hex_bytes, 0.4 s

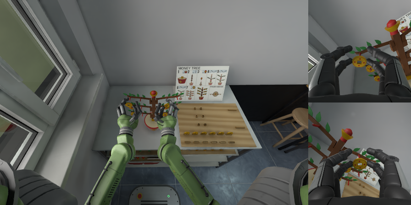R 61 542 408, 0 2 100, 75 -66 1, 34, tips 18 -25 147, 18 25 147, -18 26 146, -18 -25 147. L -123 530 406, 0 1 100, 82 57 0, 34, tips 18 25 147, 18 -25 147, -18 -25 146, -18 25 146. Base. Head 0 52. Camera 891, 0 79 61, 100 0 0

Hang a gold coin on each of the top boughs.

7F47FF9888147AC857BA28008008008008008008008008008008027F37EB81497E8117E0852B9E80080080080080080080080E807800800800800800800800800
